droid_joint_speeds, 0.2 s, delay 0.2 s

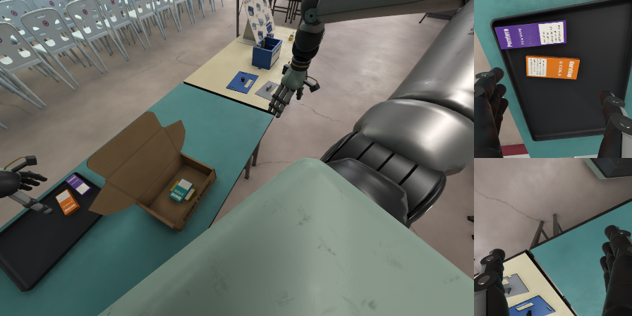R joints -7 119 -5 107 -69 23 22, 405 -536 193, 0 0 -100, 0 100 0, 126, tips 0 -75 145, 23 74 147, 0 74 147, -23 74 147. L joints 107 32 -131 62 -68 27 132, 654 362 104, -1 0 -100, -98 -19 1, 125, tips 0 73 145, 23 -70 147, 0 -71 147, -23 -70 147. Torso joints 663. Base. Head -38 57. Camera 111 -44 616, 42 -33 -84, -62 -79 0

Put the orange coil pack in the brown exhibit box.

[0.00, 0.01, 0.01, -0.01, -0.01, 0.02, 0.00, 0.00, 0.000, 0.000, 0.000, 0.000, 0.000, 0.000, 0.000, 0.000, 0.000, 0.000, 0.000, 0.000, -0.26, 0.00, 0.23, -0.16, -0.05, -0.17, -0.10, 0.06, 0.000, -0.024, 0.000, 0.000, 0.019, 0.000, 0.000, 0.020, 0.000, 0.000, 0.020, 0.000, -0.008, 0.000, 0.000, 0.00, 0.00, 0.00]
